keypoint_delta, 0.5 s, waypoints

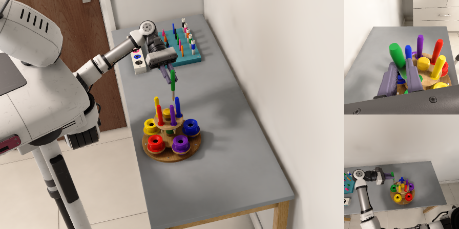R -105 1088 1402, 36 50 -79, -89 -8 -46, 16. Base. Camera 1334, -6 67 74, 100 10 0

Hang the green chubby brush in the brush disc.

R482532470494499496506500503 B500500500
